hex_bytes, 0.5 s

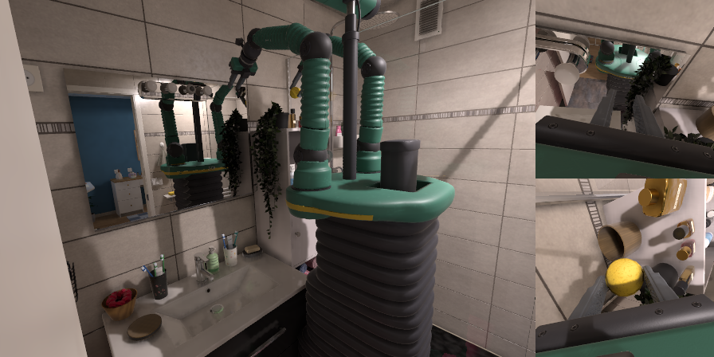R 162 -217 1348, -49 74 45, 48 66 -57, 61. L -144 -231 1184, -47 47 75, 85 1 53, 31. Base. Camera 694, -1 18 98, 100 5 0

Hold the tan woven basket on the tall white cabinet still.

7BD80A7ED8038077F97BC7F27C47E37FC8057F8B8F8F77317E1
